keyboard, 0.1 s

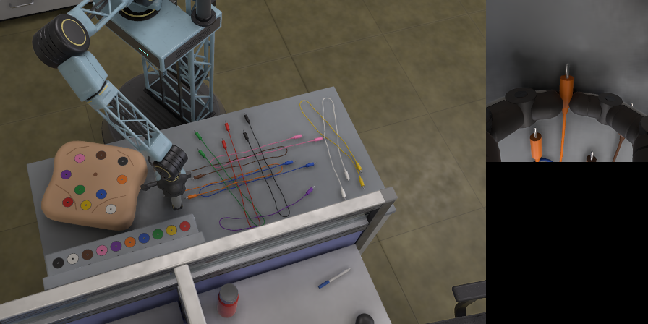R -134 1808 848, -3 100 8, -32 -8 94, 5, tips 0 -16 156, 30 114 165, 0 12 159, -30 114 165. Base. Camera 1811, 5 88 48, 100 -6 0

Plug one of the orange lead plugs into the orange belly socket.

> r13 x5 thumb 0 2 -1 index 0 -2 1 ring 0 -2 1
